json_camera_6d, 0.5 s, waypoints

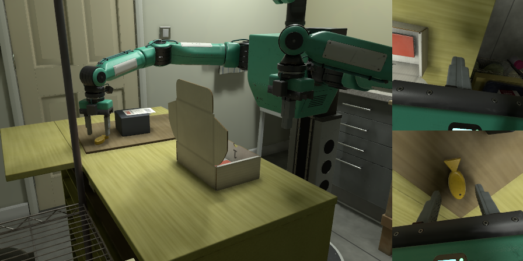R -364 5 1278, 0 95 32, 99 5 -15, 60. L 233 -18 877, 0 95 31, 51 27 -82, 0. Base. Camera 463, 0 -95 -32
{"right": {"position": [-0.364, 0.005, 1.278], "rotation": [0.158, -0.315, 0.936, 0.987, 0.051, -0.150], "gripper": 0.060}, "left": {"position": [0.233, -0.018, 0.877], "rotation": [0.862, -0.159, 0.482, 0.508, 0.269, -0.818], "gripper": 0.000}, "base": [0.000, 0.000, 0.000]}

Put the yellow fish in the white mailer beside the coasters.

{"right": {"position": [-0.364, 0.032, 1.288], "rotation": [0.159, -0.314, 0.936, 0.987, 0.056, -0.149], "gripper": 0.027}, "left": {"position": [0.233, -0.019, 0.878], "rotation": [0.862, -0.159, 0.482, 0.508, 0.268, -0.819], "gripper": 0.000}, "base": [0.000, 0.000, 0.000]}
